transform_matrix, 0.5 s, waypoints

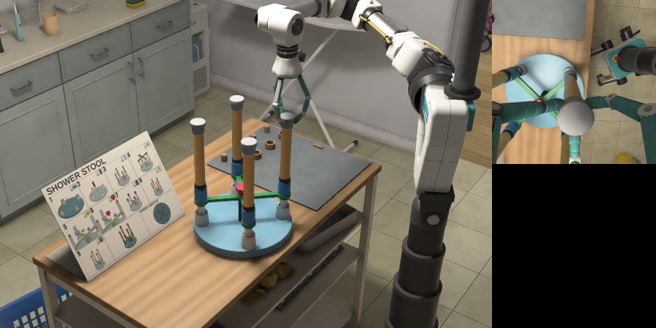R 420 -184 384, -3 5 -100, -55 83 6, 31, tips 0 -20 196, 19 11 198, -20 13 198. Base. Camera 316 1627 1383, 10 -84 -54, -99 -12 0
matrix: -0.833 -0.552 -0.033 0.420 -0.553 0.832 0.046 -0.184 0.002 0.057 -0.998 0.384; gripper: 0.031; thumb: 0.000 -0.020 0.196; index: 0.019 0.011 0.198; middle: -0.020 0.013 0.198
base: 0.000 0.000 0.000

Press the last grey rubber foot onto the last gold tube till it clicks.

matrix: -0.833 -0.552 -0.028 0.417 -0.553 0.833 0.039 -0.182 0.002 0.048 -0.999 0.404; gripper: 0.038; thumb: 0.000 -0.023 0.196; index: 0.021 0.013 0.198; middle: -0.023 0.015 0.198
